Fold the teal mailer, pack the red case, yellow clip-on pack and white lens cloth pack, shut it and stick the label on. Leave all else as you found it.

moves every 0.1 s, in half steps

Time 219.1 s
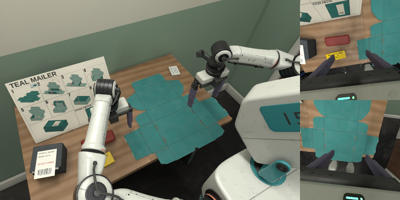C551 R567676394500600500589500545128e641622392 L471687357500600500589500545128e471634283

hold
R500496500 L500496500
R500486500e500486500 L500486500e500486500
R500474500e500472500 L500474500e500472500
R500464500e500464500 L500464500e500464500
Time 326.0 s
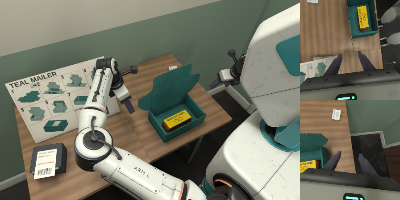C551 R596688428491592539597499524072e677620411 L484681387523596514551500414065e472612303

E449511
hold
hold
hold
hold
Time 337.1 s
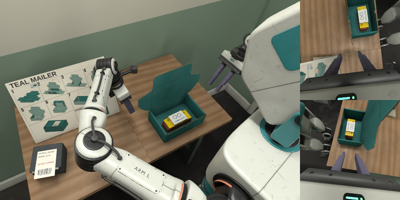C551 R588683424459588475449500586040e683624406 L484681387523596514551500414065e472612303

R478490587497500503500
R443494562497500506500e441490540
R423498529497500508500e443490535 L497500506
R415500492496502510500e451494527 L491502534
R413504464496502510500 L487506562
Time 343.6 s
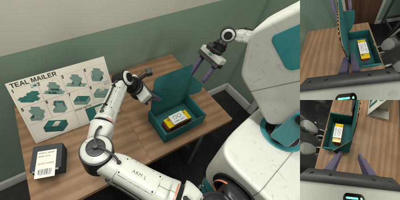C551 R563683428459588476450500586066e661620419 L519684401556577532550500413008e472627305

R462502451484500526500
R456502456485500525500
R448502472488500520500e487510504
R441500496493500513500e461504515
R453500503497500506460e463504513
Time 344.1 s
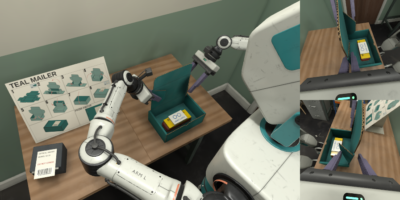C551 R549683421445577467449500586066e659624420 L518684401555577532551500414008e472627305

R480500491499500501460e487500504
R498500486500500500460
hold
hold
R501500501500502500460
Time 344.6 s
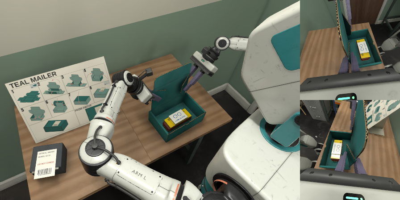C551 R548683419445577467449500586017e657623420 L519684401555577532550500414008e472627305

R501500499500502500490
R500500500500500500495
R499500501
hold
R501500499500502500495
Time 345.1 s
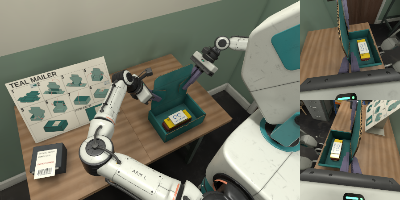C551 R548683419445577467449500586008e657624420 L519684401556577532550500413008e472627305

R500500500
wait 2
L500500500500498500540
L500500500500498500540
L500500500500498500540
L500500500500496500540
L500500500500498500540
L500500503500500500529
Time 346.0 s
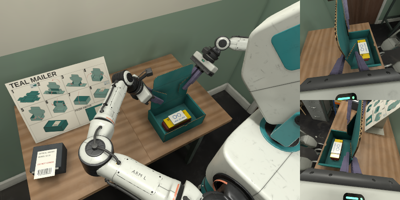C551 R548683419445577467450500586008e658624420 L519684401555577532550500414042e472627305

hold
hold
L490490493
L475472480500498500500e487482474
L465456475501498499488e485474467
